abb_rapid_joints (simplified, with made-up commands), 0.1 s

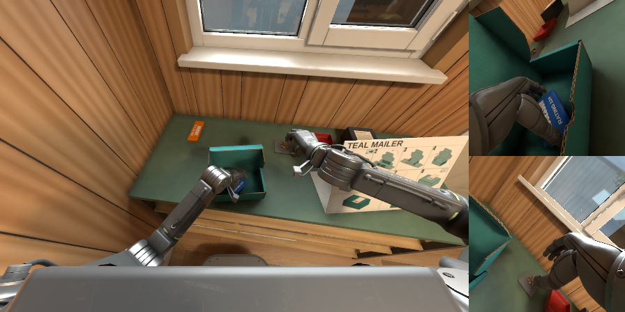R joints 34 67 -54 138 9 -59 69, 475 -193 228, 42 8 -90, 89 16 43, 39, tips 12 13 104, 18 65 105, 3 65 105, -10 66 102, -23 67 92. L joints 9 9 -38 103 13 -66 -1, 433 -16 25, 1 -1 -100, -75 66 -2, 81, tips 12 11 103, 18 -89 104, 4 -89 105, -11 -89 102, -23 -86 87. Torso joints 755. Base. Head 0 54. Camera 126 -2 655, 59 0 -81, 0 -100 0
T_ROB_R: MoveAbsJ [33.7,67.2,-54.0,138.2,8.7,-59.5,68.7], v10, fine, tool0;
T_ROB_R: g_MoveTo 39.4;
T_ROB_R: Set_thumb [12.2,13.1,104.5];
T_ROB_R: Set_index [18.0,64.8,105.1];
T_ROB_R: Set_middle [3.3,65.4,104.8];
T_ROB_R: Set_ring [-10.4,65.8,101.7];
T_ROB_R: Set_little [-23.4,67.3,91.9];
T_ROB_L: MoveAbsJ [8.9,9.5,-38.2,103.5,13.5,-66.3,-0.5], v10, fine, tool0;
T_ROB_L: g_MoveTo 80.6;
T_ROB_L: Set_thumb [12.2,11.5,102.8];
T_ROB_L: Set_index [17.8,-88.6,104.4];
T_ROB_L: Set_middle [3.7,-89.3,105.2];
T_ROB_L: Set_ring [-10.9,-89.5,102.3];
T_ROB_L: Set_little [-23.1,-86.2,86.7];
Set_torso [754.7];
Set_base [0.0,0.0,0.0];
Set_head [-0.1,53.9];

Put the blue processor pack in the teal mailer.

T_ROB_R: MoveAbsJ [33.7,67.2,-54.0,138.1,8.6,-59.4,68.7], v10, fine, tool0;
T_ROB_R: Set_thumb [12.3,13.2,104.5];
T_ROB_R: Set_little [-22.7,66.8,91.3];
T_ROB_L: MoveAbsJ [8.2,12.9,-38.1,113.1,14.4,-65.9,2.2], v400, fine, tool0;
T_ROB_L: Set_thumb [12.2,12.1,103.1];
T_ROB_L: Set_index [17.8,-91.2,103.7];
T_ROB_L: Set_middle [3.7,-88.8,105.2];
T_ROB_L: Set_ring [-10.8,-88.7,102.3];
T_ROB_L: Set_little [-23.5,-88.3,85.3];
Set_head [0.0,53.9];
